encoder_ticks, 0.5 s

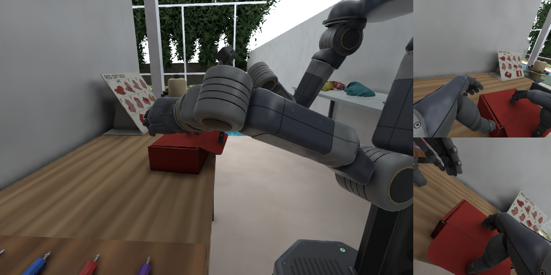R joints -10 31 -37 94 -23 -85 50, 537 10 867, 27 -3 -96, 96 -10 27, 92, tips 15 -8 124, 22 98 125, 4 98 125, -13 99 122, -27 97 106. L joints 29 34 -12 80 69 -78 -6, 579 167 937, 3 -79 -61, -96 16 -25, 78, tips 15 0 125, 21 -93 126, 4 -93 125, -12 -94 122, -27 -92 108. Torso joints 527. Base. Camera 462 631 1064, 10 -94 -32, -99 -10 -1
1937,2397,1622,3113,1790,1084,2615,92,15,-8,124,22,98,125,4,98,125,-13,99,122,-27,97,106,2376,2432,1911,2963,2837,1162,1976,78,15,0,125,21,-93,126,4,-93,125,-12,-94,122,-27,-92,108,527,0,0,2048

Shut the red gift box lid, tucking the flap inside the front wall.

1955,2352,1590,3104,1683,1179,2667,85,16,-2,125,22,98,125,4,99,125,-13,99,122,-27,98,106,2366,2613,1870,2716,2921,1024,1766,78,16,0,125,21,-93,125,4,-94,125,-12,-94,122,-28,-94,107,527,0,0,2048
